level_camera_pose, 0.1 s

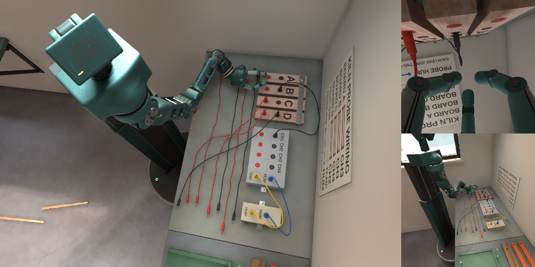R 135 1132 665, 98 21 -5, 17 -61 78, 23, tips 0 -20 152, 17 10 152, -17 10 152. Base. Camera 1247, -13 93 34, 99 14 0
R534783416598521495517439578023t500500500i500500500m500500500 B500500500

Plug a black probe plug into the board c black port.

R533784418598520509501456590023t500501500
